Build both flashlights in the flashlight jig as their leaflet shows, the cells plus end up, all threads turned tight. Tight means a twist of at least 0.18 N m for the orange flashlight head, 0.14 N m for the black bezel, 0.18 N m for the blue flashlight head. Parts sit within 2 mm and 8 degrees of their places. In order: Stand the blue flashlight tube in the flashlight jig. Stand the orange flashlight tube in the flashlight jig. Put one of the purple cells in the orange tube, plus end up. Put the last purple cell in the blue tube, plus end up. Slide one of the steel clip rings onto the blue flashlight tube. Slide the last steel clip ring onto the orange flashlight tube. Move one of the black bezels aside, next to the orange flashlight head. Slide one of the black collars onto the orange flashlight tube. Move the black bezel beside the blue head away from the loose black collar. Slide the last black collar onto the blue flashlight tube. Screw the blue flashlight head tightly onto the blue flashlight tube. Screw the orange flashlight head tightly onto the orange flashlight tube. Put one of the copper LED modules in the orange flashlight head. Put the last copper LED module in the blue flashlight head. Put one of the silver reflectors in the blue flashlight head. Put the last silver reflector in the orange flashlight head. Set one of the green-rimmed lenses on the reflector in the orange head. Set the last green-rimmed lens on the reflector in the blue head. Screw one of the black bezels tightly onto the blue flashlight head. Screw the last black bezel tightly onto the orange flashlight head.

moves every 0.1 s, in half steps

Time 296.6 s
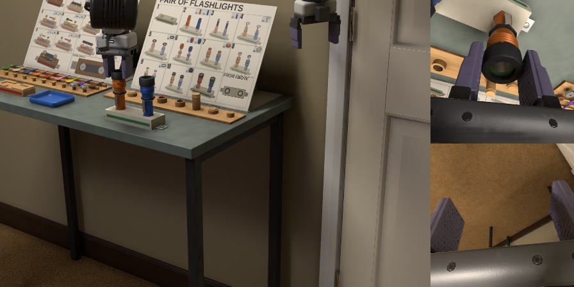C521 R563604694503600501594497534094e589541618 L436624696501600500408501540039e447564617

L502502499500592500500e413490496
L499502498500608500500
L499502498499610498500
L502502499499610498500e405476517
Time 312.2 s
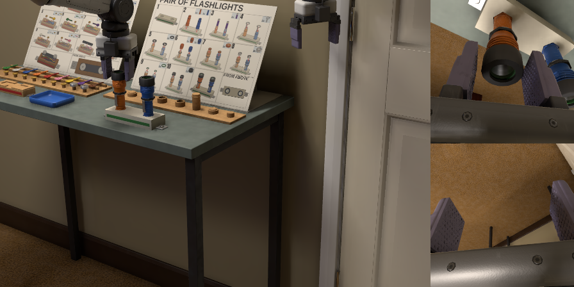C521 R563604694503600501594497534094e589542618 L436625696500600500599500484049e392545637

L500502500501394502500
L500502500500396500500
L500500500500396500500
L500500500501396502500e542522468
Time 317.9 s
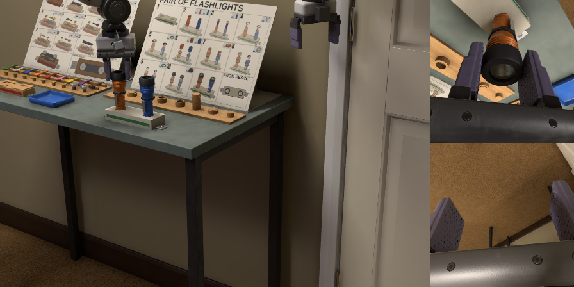C521 R563604694503600501594497534094e589542618 L436625696501600500400501503039e380527667

L500500500500536500500
L500500500500524500500
L500500500500518500500
L500500500500516500500
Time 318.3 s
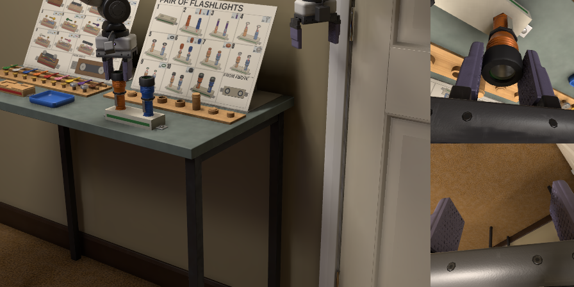C521 R563604694503600501594497534094e589542618 L436625696501600499403501523038e380525670

L500500500500516500500
L500500500500516500500
L500500500500498500500
hold
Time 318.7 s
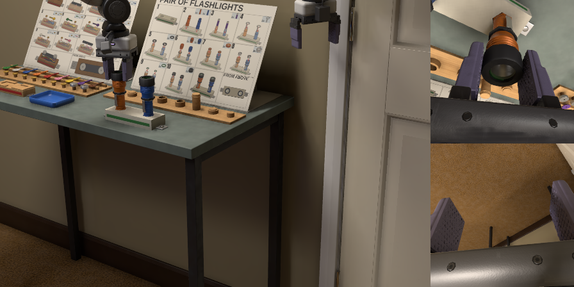C521 R563604694503600501594497534094e589542618 L436625696500600499404501529039e380525671

hold
hold
hold
L500500500500526500500
L500500500500552500500
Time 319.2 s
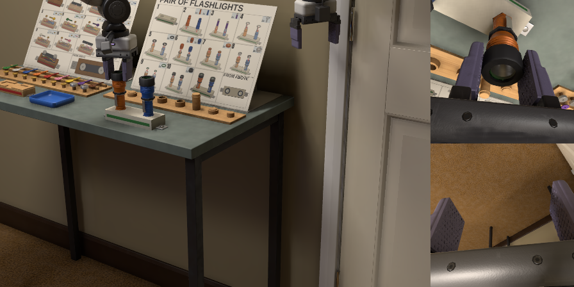C521 R563604694503600501594497534094e589542618 L436625696500600499406501534039e380525671

L500500500500562500500
L500500500500564500500
L500500500500564500500
L500500500499560498500
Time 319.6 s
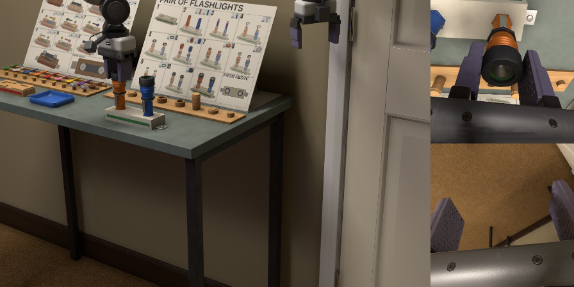C521 R563604694503600501594497534094e589542618 L436625696500600500431500572039e381522678

L500500500497538499500
hold
L500500500500502500500
hold
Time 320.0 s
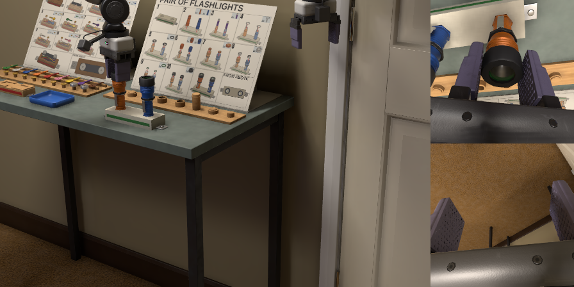C521 R563604694503600501594497534094e589542618 L436625696500600499443501582039e381520681

hold
L500500500500502500521
hold
hold
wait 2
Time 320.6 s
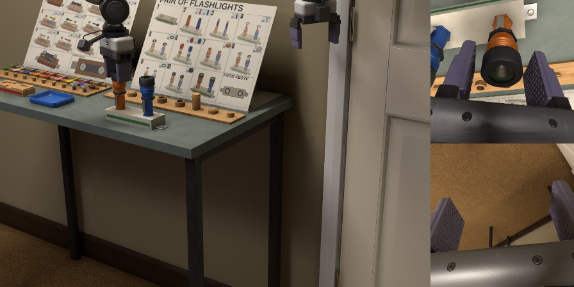C521 R563604694503600501594497534094e589542618 L436625696500600499444501583057e381520681

hold
L500496500
L500484500
L500468500
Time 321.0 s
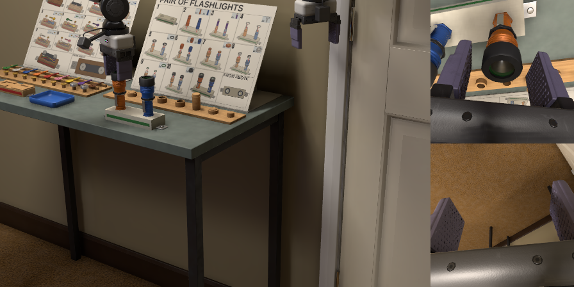C521 R563604694503600501594497534094e589542618 L436623696500600499444501583060e381519681

L497450497
L493438490
L478440469
L462448447
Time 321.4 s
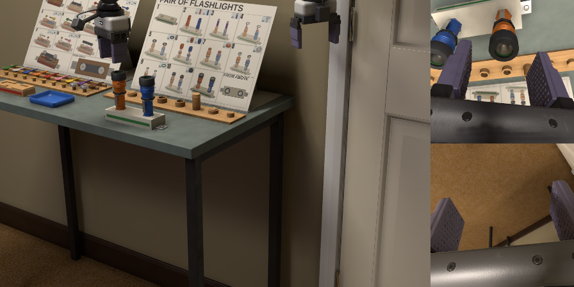C521 R563604694503600501594497534094e589542618 L433610691500600499444501583060e375511677

L451460430500500500500
L448468426
L455472437
L465472450
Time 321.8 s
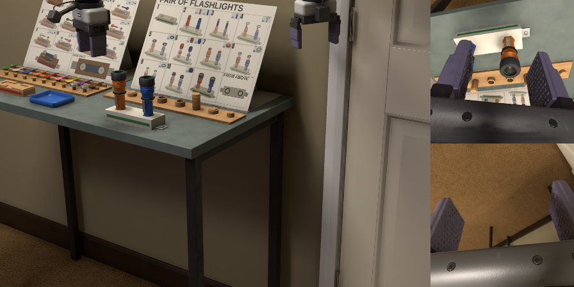C521 R563604694503600501594497534094e589542618 L422603677500600499444501583060e365503661

L478478469
L488484481
hold
hold
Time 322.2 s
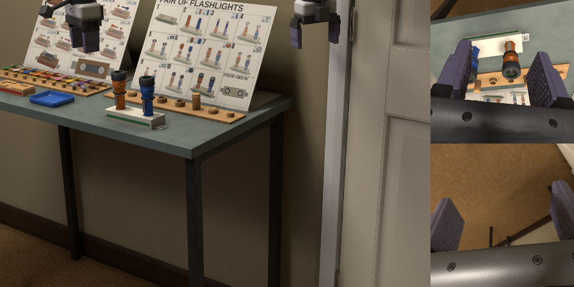C521 R563604694503600501594497534094e589542618 L420600674500600499444501583060e363499654

hold
L500500500
hold
hold
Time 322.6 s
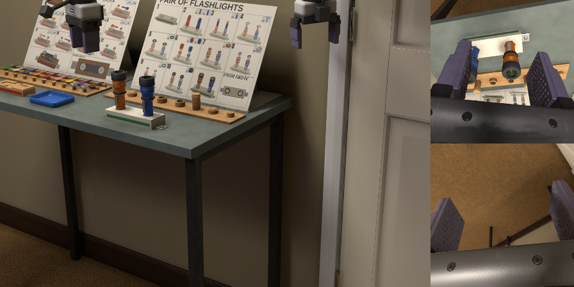C521 R563604694503600501594497534094e589542618 L420600674500600499444501583060e363499654

hold
hold
hold
hold
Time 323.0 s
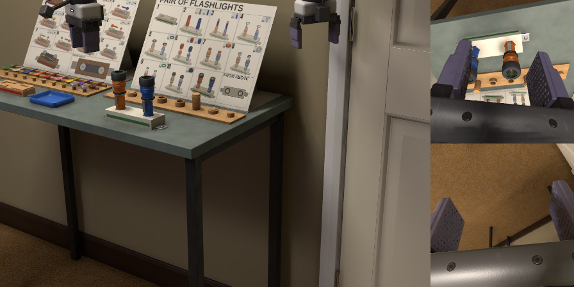C521 R563604694503600501594497534094e589542618 L420600674500600499444501583060e363499654

done
